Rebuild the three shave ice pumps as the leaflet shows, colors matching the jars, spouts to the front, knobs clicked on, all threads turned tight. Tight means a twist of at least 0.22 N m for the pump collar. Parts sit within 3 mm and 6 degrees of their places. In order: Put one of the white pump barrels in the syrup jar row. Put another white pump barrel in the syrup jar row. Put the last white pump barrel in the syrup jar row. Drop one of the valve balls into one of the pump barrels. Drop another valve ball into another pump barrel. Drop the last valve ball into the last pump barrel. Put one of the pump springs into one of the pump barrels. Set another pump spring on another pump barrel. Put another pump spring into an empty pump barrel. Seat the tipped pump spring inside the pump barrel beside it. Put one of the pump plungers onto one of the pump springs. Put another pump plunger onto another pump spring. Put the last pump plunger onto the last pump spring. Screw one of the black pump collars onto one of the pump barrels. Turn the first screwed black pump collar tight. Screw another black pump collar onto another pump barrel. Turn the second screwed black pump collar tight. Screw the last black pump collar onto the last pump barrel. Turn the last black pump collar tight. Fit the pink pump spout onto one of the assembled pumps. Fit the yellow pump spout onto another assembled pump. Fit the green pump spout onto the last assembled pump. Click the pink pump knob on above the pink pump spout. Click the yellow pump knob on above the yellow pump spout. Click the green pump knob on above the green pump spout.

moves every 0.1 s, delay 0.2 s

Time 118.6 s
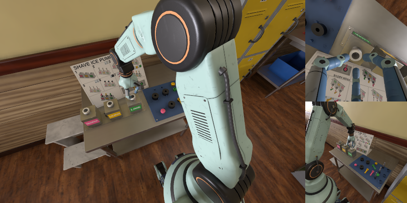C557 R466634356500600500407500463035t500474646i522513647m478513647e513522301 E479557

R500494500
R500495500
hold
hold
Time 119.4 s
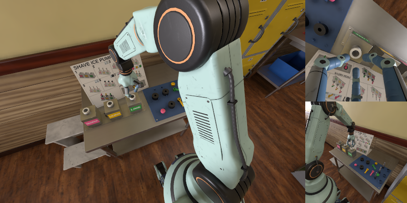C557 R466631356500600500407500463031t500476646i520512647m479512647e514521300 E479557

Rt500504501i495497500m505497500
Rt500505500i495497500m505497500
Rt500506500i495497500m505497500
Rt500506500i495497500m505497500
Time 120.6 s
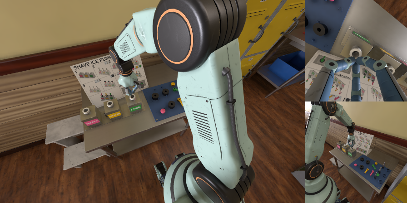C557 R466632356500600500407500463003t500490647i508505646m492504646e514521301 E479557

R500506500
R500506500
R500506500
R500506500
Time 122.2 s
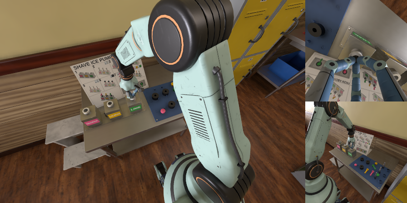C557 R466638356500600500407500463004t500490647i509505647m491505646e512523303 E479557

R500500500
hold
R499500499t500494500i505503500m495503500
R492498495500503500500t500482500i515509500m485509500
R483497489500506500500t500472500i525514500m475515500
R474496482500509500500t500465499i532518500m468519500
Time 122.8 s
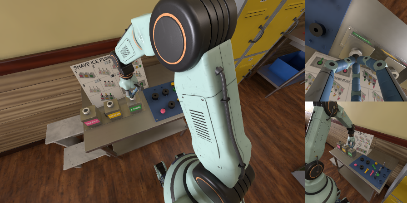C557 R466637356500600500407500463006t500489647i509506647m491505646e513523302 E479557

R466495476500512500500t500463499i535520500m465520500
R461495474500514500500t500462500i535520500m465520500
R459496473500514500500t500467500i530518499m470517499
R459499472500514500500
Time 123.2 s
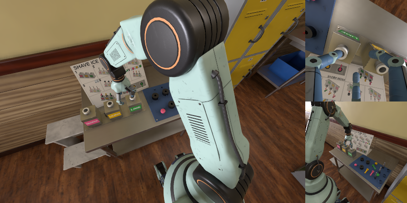C557 R455635348500600500403500475079t500451647i541523647m459524647e508523299 E479557

R459501472500515501500
R461503473500514501500
R464504475499513501500i501500500
R471503481499510501500
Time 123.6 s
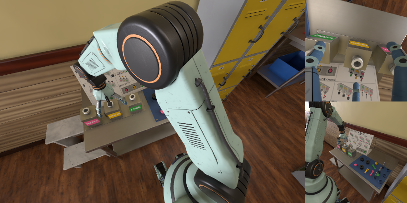C557 R437634336500600501400500498142t500418647i570541647m430540647e500526295 E479557

R479502486500507500500
R489502493500504500500
hold
R500500500
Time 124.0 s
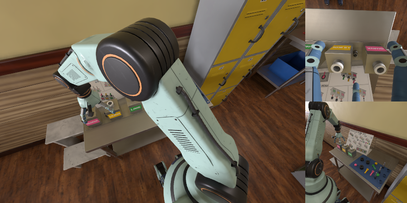C557 R424635327501600500401501513142t500418647i571541646m430541646e492530293 E479557

hold
R500501500500501501500t500506500i495497500m506497500
R500506503500505501500t500512500i489494500m511494500
R500513505500509500500t500511500i490494500m511494500
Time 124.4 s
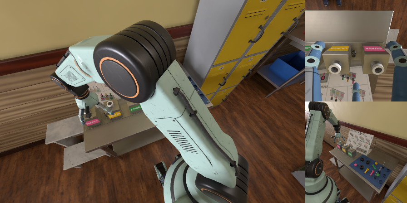C557 R423636326500600500401500515142t500418647i571541646m430541646e492530293 E479557

R500523504500507500500t500509500i491495500m504498500
R500530502t500506500i496498500m503498500
R500533500t500499500m503498500
R500533500t500502501i489494501m514492501
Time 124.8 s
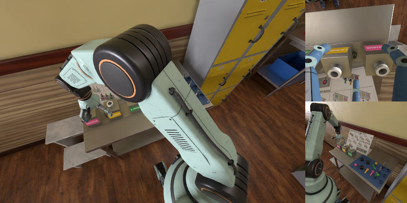C557 R423640328500600500403500523124t500429647i561535647m441535647e490533294 E479557

R500529500500500500500t500501499i499499500m501499500
R500522500t500505500i494496501m506497501
R500516500t500501499i504502499m494503499
R500511500
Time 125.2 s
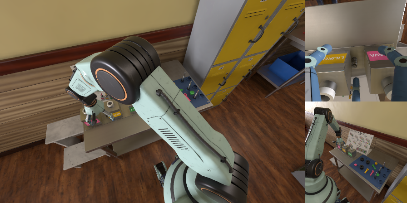C557 R423655328500600500403500524109t500433648i553531647m448530647e485539297 E479557

hold
hold
R500500500
hold
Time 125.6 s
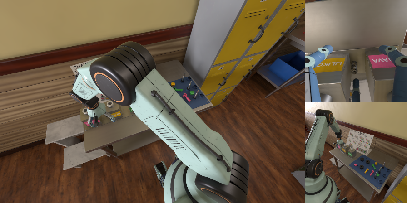C557 R423660328500600500403500524114t500434647i556532647m444532647e484541298 E479557

hold
R500502500
R500505500
R500506499
R500506499
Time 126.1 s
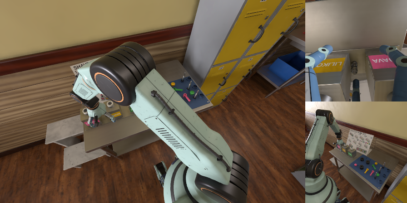C557 R423661328500600500403500524115t500434647i556533647m443533646e484542298 E479557

R500506500
R500505500
R500505500
R500506500
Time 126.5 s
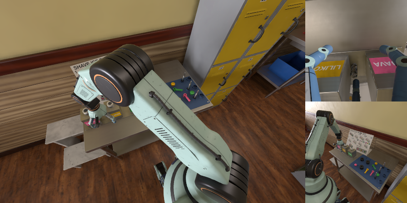C557 R423664328500600500403500524115t500434647i556533647m443533646e483543299 E479557

R500506500
R500506499
R500505499
R500505499
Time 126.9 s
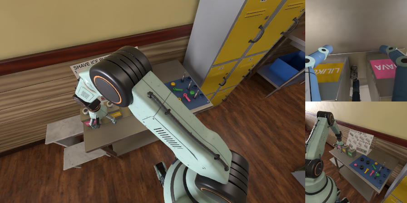C557 R423666328500600500403500524115t500434647i556533647m443533646e482544299 E479557

R501505499
R501504498
R501502497
R502500495
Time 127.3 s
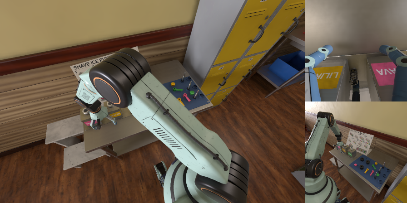C557 R424668327500600500403500524115t500434647i556533647m443533646e481546299 E479557

R503500495
R503500495
R503500495
R503500495
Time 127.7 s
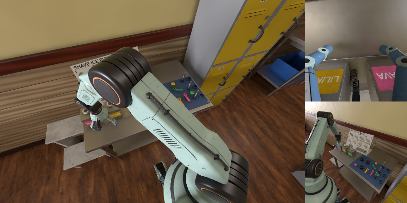C557 R425669325500600500403500524115t500434647i556533647m443533646e481545299 E479557

R503500495
R502500495
R503500495
R503500495
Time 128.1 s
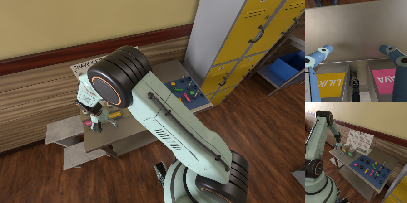C557 R426669323500600500403500524115t500434647i556533647m443533646e482544298 E479557

R502500495
R502500495
R502500494
R502500494
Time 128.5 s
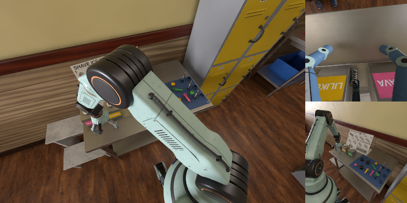C557 R427669321500600500403500524115t500434647i556533647m443533646e482542297 E479557

R502500495
R503500495
R503500495
R502500496
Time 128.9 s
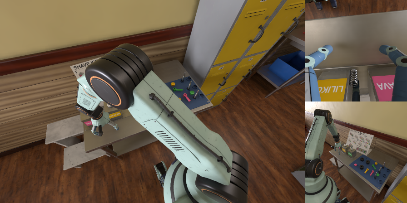C557 R428669318500600500403500524115t500434647i556533647m443533646e482541296 E479557

R501500497
R500500498
R500500499
hold
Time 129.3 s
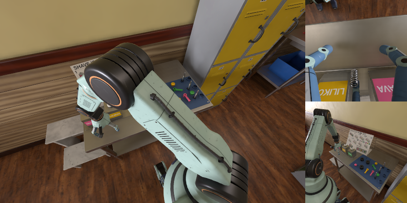C557 R429669317500600500403500524115t500434647i556533647m443533646e483540295 E479557

hold
R499499503500499500500
R499498507500497500500t500507500i495497500m505497500
R499497511500496500500
R498497514500495500500t500512500i491495500m510495500
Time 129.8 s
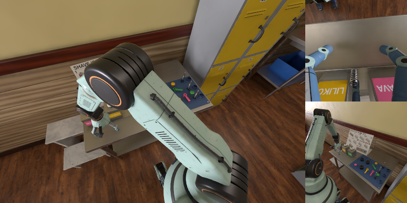C557 R428668317500600500403500523115t500434647i556533647m443533646e483540295 E479557

R497497515500494500500i489494500m511494500
R497496516500494500500t500506500i489494500m511494500
R498496515500495500500t500504500i489494500m511494500
R498497512500496500500t500504500i490494500m511494500
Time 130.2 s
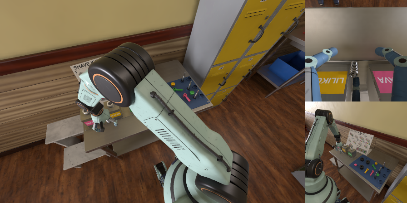C557 R427667323500600500401500515091t500446647i546527646m454527646e483542297 E479557

R499498507500497500500t500506500i490494500m510494500
R499499505500498500500t500510500i490494500m510494500
Rt500512500i490494500m510494500
Rt500512500i490494500m510494500
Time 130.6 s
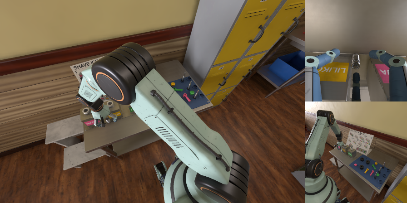C557 R427666328500600500400500509069t500452647i534520647m465520646e484543299 E479557

Rt500512500i491495500m509495500
Rt500512500i496497500m504498500
Rt500505500i499499500m501499500
Rt500505498i492495497m508495497
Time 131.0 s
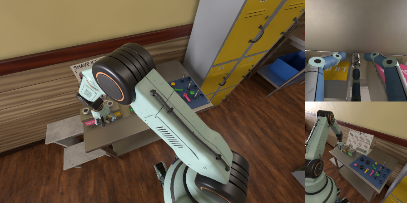C557 R427666328500600500400500509042t500467647i523513647m476514646e484543300 E479557

Rt500504500i498499500m502499500
Rt500507498i492496497m507496497
Rt500513495i486492493m513492493
Rt500502500i498499500m502499500
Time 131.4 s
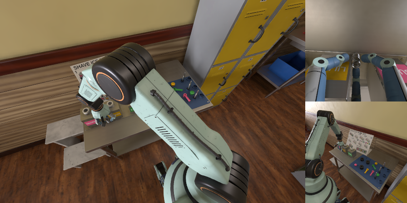C557 R427666328500600500400500509031t500474646i519511646m481511645e484543300 E479557

Rt500500502i504503503m495503503
Rt500496502i501501501m498502502
Rt500507497i490494495m510494496
Rt500515493i480488489m521488489
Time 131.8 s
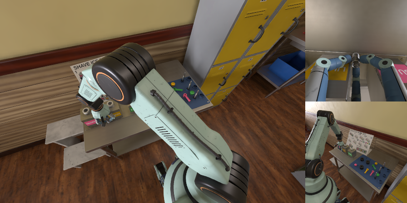C557 R427666328500600500400500509024t500479646i516510645m483510645e484543300 E479557

Rt500501501i503501502m498501502
Rt500498502i499501501m500500501
Rt500505498i490496495m509495495
Rt500514493i481490488m519489488
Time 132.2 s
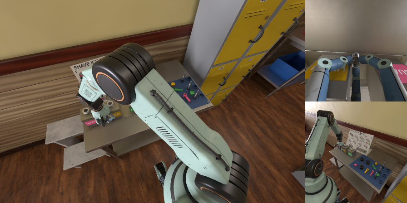C557 R427666328500600500400500509018t500482645i514507645m486508645e484543300 E479557

R500500500t500509495i487492492m513492492
Rt500507496i488493493m512493493
Rt500508496
Ri487493493m513493493
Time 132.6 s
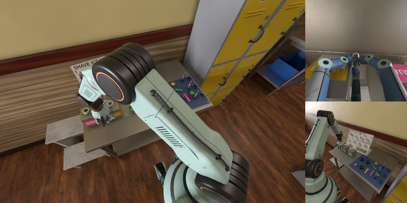C557 R427666328500600500400500509015t500483644i513507644m487507644e484543300 E479557

hold
R500499500t500509496i486492492m514493492
R500492499m514492492
R500483498t500510495i485492491m515492491
R500471497
R500461498t500511495i484492491m516492491
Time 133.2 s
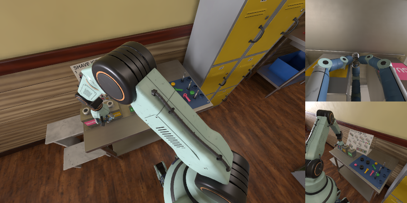C557 R427663328500600500400500509015t500483644i513507644m487507644e484542299 E479557

R500455499i484492490m516492490
R500452500i483491490
R501451502t500513494i482491489m518491489
R504455507501500500500
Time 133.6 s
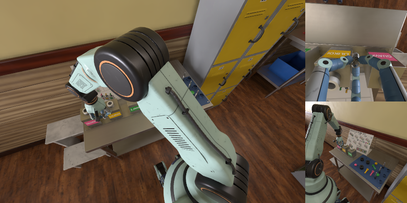C557 R427646327499600500400499509015t500483644i513507644m487507644e490534296 E479557

R511470520505500501500
R518485531508500502500
R518495531508500503500
R514500524507500503500
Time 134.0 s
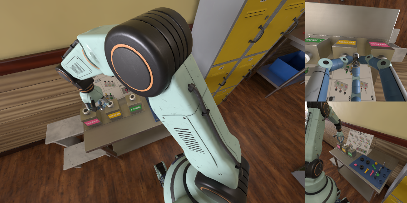C557 R430630334498600505400498509014t500483644i512507644m487507644e497526293 E479557

R508503514
R502504504502500500500
hold
R500501500
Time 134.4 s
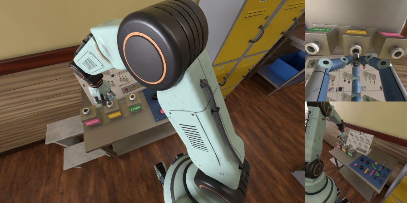C557 R435630343495599513401494508014t500483644i512507644m487507644e502524294 E479557

hold
hold
hold
R499503500
R500505500
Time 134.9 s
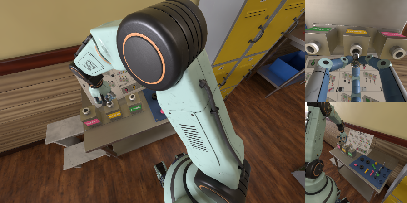C557 R435630343495599513401494508014t500483644i512507644m487507644e501524294 E479557

R500506500
R500506500
R500505500
R500505500
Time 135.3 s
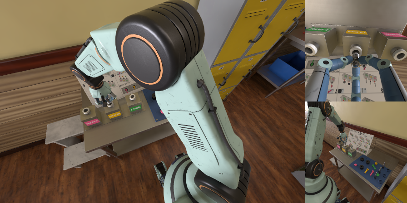C557 R435632343495599513401494508014t500483644i512507644m487507644e501524294 E479557

R501504499
R501502498
R501501498499500500500
R500501499498500499500
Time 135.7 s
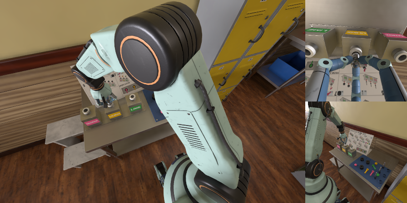C557 R435634342495599513401494508014t500483644i512507644m487507644e500525295 E479557

R500502501496500498500
R499503503494500498500
R498503504493500498500
R499503503494500498500
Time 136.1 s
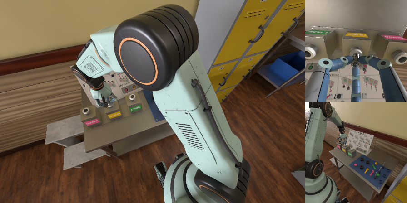C557 R435635342497600509400496509014t500483644i512507644m487507644e500526296 E479557

R499502502496500498500
hold
hold
hold
